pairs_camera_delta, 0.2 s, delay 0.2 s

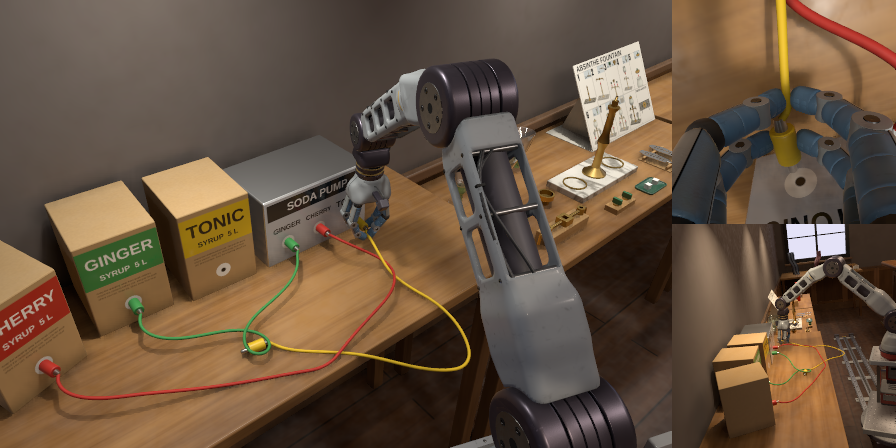R 66 9 1270, -3 77 63, -93 21 -29, 1, tips 17 -5 146, 18 12 147, -18 15 146, -18 -15 145. Base. Camera 1682, 0 -81 -58

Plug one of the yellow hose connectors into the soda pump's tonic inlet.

position x=+0 y=-2 z=+2 rotation rx=-0.2 ry=-1.7 rz=-1.6 grip=-1 thumb thumb_x=+1 thumb_y=+35 thumb_z=-26 index index_x=+0 index_y=-48 index_z=-38 middle middle_x=+0 middle_y=-47 middle_z=-35 ring ring_x=+0 ring_y=+44 ring_z=-32 | base forward=+0 left=+0 turn_left=+0.0
